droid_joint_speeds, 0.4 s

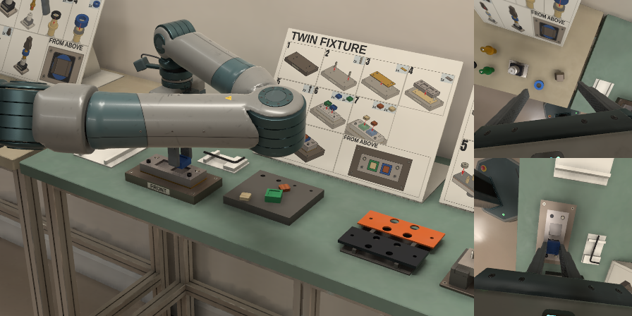R joints 67 88 -55 137 98 -98 -16, 357 -437 71, 0 0 -100, 91 -42 0, 31. L joints 114 11 -90 64 -70 104 -125, 672 37 284, 0 0 -100, 0 -100 0, 128. Torso joints 580. Camera -1098 -820 817, 88 16 -45, 17 -98 -1

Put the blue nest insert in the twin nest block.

[-0.06, 0.00, -0.05, 0.01, -0.08, 0.07, -0.01, 1.00, 0.00, 0.00, 0.00, 0.00, 0.00, 0.00, 0.00, 0.00, 0.000]
